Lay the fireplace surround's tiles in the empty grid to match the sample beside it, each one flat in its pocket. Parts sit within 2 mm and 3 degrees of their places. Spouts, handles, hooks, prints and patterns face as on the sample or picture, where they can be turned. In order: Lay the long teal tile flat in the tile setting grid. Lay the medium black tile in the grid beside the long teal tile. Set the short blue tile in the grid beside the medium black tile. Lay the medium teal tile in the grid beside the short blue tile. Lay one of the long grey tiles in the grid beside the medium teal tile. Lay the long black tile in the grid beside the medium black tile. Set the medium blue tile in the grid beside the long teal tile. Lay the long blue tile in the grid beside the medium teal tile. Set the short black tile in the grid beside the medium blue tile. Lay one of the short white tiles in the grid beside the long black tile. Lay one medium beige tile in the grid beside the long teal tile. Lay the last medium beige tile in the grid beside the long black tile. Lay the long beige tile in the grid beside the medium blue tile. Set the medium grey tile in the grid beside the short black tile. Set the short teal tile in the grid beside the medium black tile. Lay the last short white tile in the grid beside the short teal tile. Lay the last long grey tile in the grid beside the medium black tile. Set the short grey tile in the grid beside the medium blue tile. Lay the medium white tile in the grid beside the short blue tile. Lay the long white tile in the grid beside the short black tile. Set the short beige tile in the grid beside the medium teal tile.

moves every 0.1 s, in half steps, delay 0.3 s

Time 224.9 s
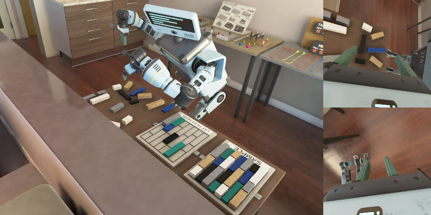C535 R439671705500600500453500588041e473651764 L467666573484579560577472558110e539660512

L481512511470506494500e466452535
L482508507471504494500e470452534
L484504503473502494500e476454534
L484504499474500496500e480460532
L486502497476500496500e484466529
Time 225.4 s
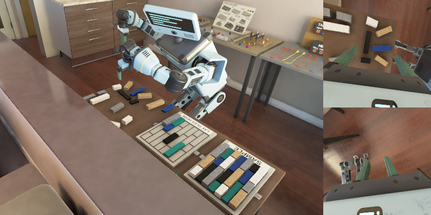C535 R439671705500600500453500588041e473651764 L460671578495593536579482559110e527646522

L490498497480500497500e486466527
L492498495482500499500
L492498495484500499500
L494496496486498499500
L496496496488498499500e493482517
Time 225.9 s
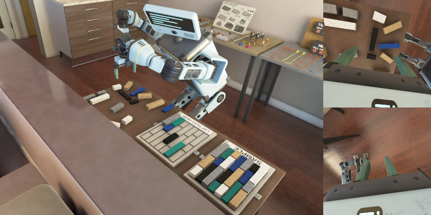C535 R439671705500600500453500588041e473651764 L456671578499599513579492561110e521636531

L498498496492500499500
L498498498
L498500498498500500500
hold
hold
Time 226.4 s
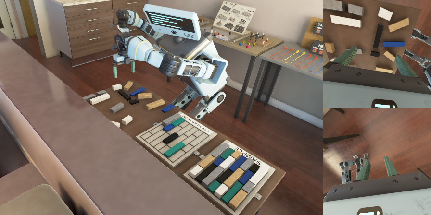C535 R439671705500600500453500588041e473651764 L455671577500600501578499562110e519632535

L500520500
L500542500500500500460e501518490
L500570500500500500460e501528486
L500588500500500500460e499540484
L500588502500500500460e497544486
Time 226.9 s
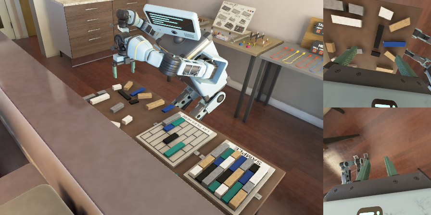C535 R439671705500600500453500588041e473651764 L455672576500600500578500562110e519632535

L500570502502500500468e497534490
L500550500
L500532500
L500520500
L500510500
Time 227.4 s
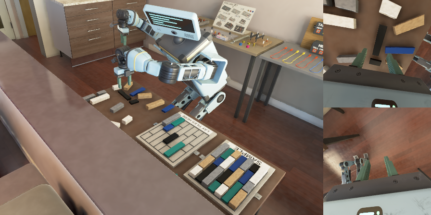C535 R439671705500600500453500588041e473651764 L455692577500600501578499562050e518642532

L500506500
hold
hold
hold
hold
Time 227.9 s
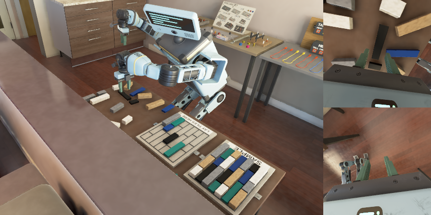C535 R439671705500600500453500588041e473651764 L455698577500600501578499562046e518644531

L495512508498502500488
L491528519
L491542519498502500500
L493546515
L496538506
L498524502
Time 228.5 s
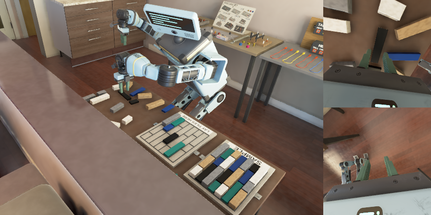C535 R439671705500600500453500588041e473651764 L454702579500600500579500562034e517646532

L500510500e500498500
hold
hold
L500500500500500500487
hold
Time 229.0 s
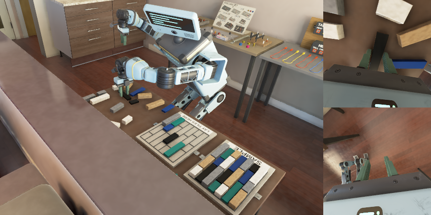C535 R439671705500600500453500588041e473651764 L453709580500600499579500561034e515650534

hold
hold
L500500500500500500493
L500500500500500500504
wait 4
L500482500
L502462498
L507438487500496500500
L516426473500490500500
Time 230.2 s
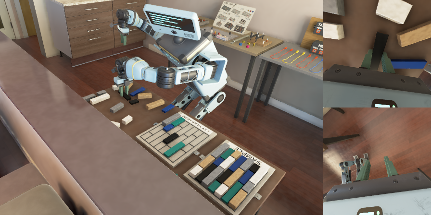C535 R439671705500600500453500588041e473651764 L453709580500600499579500561027e515649534

L527438452500478500500e538464467
L535460435500470500500e547474457
L537480429500464500500e549488454
L535492431500464500500e549498456
L535498435500464498500e549498460
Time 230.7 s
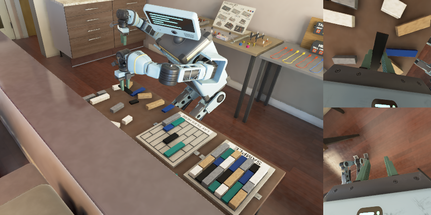C535 R439671705500600499453500588041e473651764 L456694575500600499574501568027e520642530

L535500435500464498500
L535500433500464500500
L535500433500464500500
L535500435500464500500
L535500435500464500500e552502472
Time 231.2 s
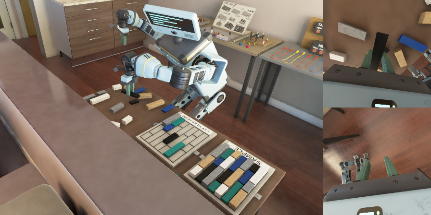C535 R439671705500600499453500588041e473651764 L467692554500600499544501590027e537641516

L535498435500464500500e550498476
L535498435500464500500e551500478
L535500433500464500500e549504480
L535500433500464500500e549504482
L535500435500464500500
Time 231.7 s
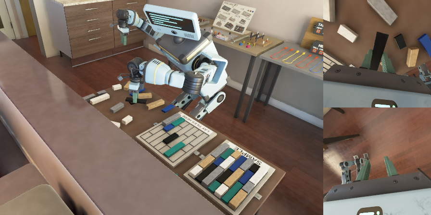C535 R439671705500600500453500588041e473651764 L476692538500600500514500599027e548642510

L535498435500464500500
L535500433500464500500
L533500435500464500500
L533500435500464500500
L535500433500464500500e536504493
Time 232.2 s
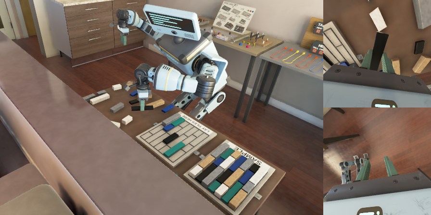C535 R439671705500600500453500588041e473651764 L485692520500600500480500598027e562643505

L535500433500464500500e538502495
L535500433500464500500e532504496
L539502429500466500500e536504497
L543506423498470500500
L537514433498482500500
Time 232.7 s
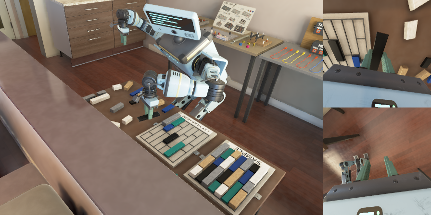C535 R439671705500600500453500588041e473651764 L495692502499600500448500585027e572645503

L526516450500492500500
L514520473
L505520490
L500516500
L498510500
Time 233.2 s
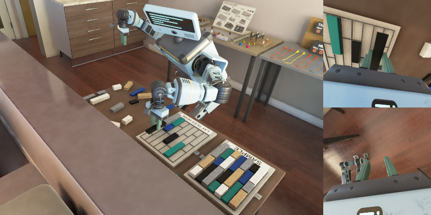C535 R439671704500600500453500588041e473651764 L504695484499600500430500572027e580648502

hold
hold
L500500502
hold
hold
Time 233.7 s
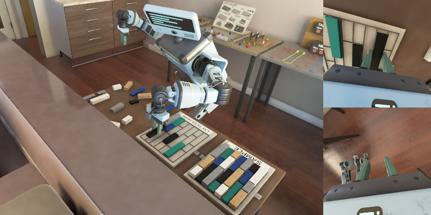C535 R439671705500600500453500588041e473651764 L505698483499600499430500572027e580649502

L500498500500498500500
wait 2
L496510498
L494520498500500498500
L496522498
L498520500
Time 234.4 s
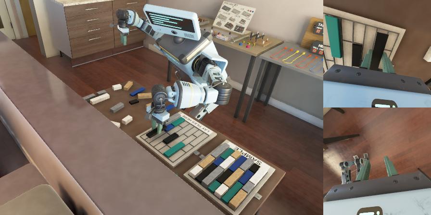C535 R439671705500600500453500588041e473651764 L505698483499600499430500571027e581649502

L500518500
L500516500
L500512500
L500508500
L500506500
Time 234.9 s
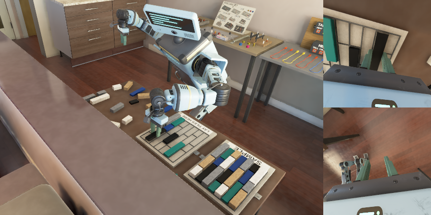C535 R439671705500600500453500588041e473651764 L504704482500600499430501571027e579651502

hold
L500502500500500500500
hold
L500502500500500500513
L500500500
L500498500
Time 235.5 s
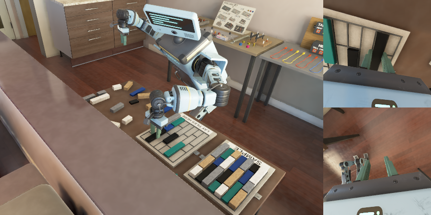C535 R439671705500600500453500588041e473651764 L504706482500600499430501571027e579651501

L500496500
L500496500
hold
hold
hold
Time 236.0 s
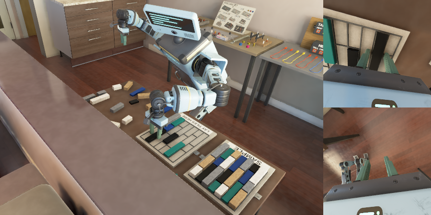C535 R439671705500600500453500588041e473651764 L504705483500600499430501571040e579651501

L500482500
L500462504500500500506
L506444522e508476503
L513438545500498500500
L521454573
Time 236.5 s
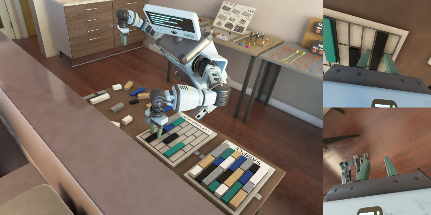C535 R439671705500600500453500588041e473651764 L504703482500600499430501571040e579651501

L527476592500496498500
L529492600
L529498602502496500500
L529500602502496500500
L530500604502496500500
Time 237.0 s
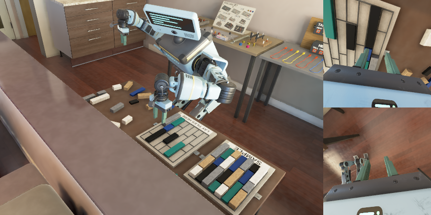C535 R439671705500600500453500588041e473651764 L510691503501600498428502570046e586648502

L530502604502496500500e508494501
L529502602502496500500e498488502
L530504604e490488501
L527508598502496500500e480488501
L522516579
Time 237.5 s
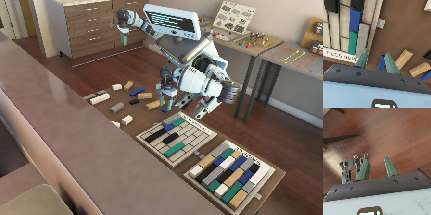C535 R439671705500600500453500588041e473651764 L517691527500600499426501567046e590648502

L516520559
L509522535
L503520518
L500516506
L500510502
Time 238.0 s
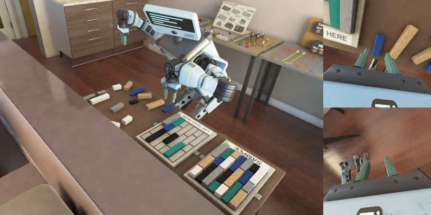C535 R439671705500600500453500588041e473651764 L523695549500600499424501566046e586645502

hold
L500502500
hold
hold
hold
L495514492
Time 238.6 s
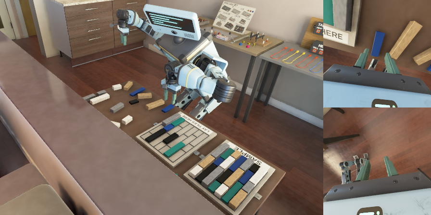C535 R439671705500600500453500588041e473651764 L524698550500600500424500566046e584646502

L493530486500502498500
L493542488
L495544492
L498534496
L500522498
L500510500
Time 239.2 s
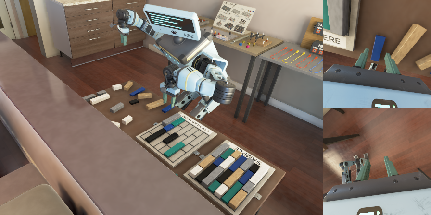C535 R439671705500600500453500588041e473651764 L523703548501600500425501566046e584649502

hold
L500500500
L500500500500500500474
hold
hold
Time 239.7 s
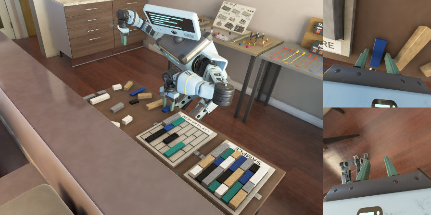C535 R439671705500600500453500588041e473651764 L522709548501600500425501566046e584651502

hold
hold
L500500500500500500492
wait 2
L500484500
L500464498
L505442486e520478503
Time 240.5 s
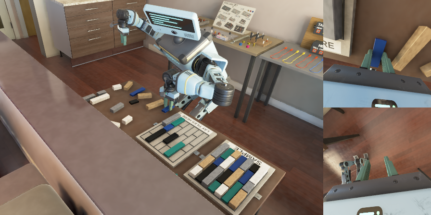C535 R439671705500600500453500588041e473651764 L522709548501600500425501566027e584651502

L512432469500502500500
L520444442
L528466418500502500500
L533484405498504500500
L535494403
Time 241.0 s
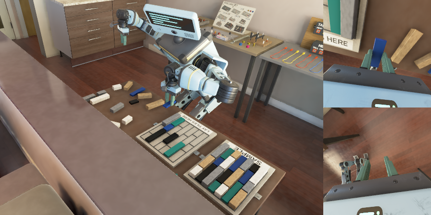C535 R439671705500600500453500588041e473651764 L524696543501600500426501567027e588647502

L533498403498502500500
L533500403500502500500
L533502403500504500500
L533502403
L533500405498502498500
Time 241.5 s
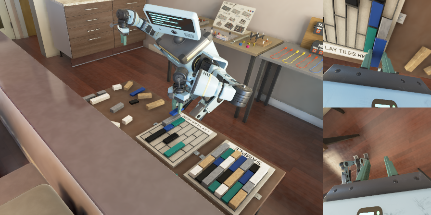C535 R439671705500600499453500588041e473651764 L533693517500600500427500569027e606654505

L533502403498504498500
L531506406
L530512414498502500500
L523520432
L513528457
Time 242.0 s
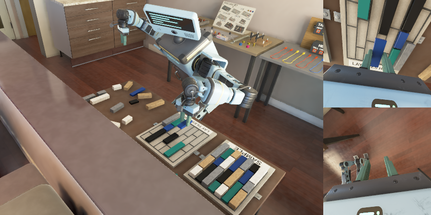C535 R439671705500600500453500588041e473651764 L542693491501600500430501571027e614657508

L505526480
L502522494
L500514500
L498508500
L498504500
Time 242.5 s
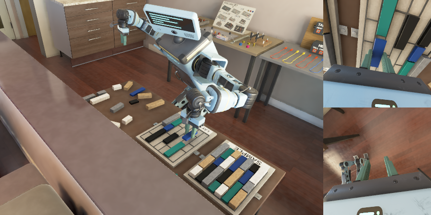C535 R439671705500600500453500588041e473651764 L546699478501600499430501572027e616658509

hold
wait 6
L502498498
hold
hold
hold
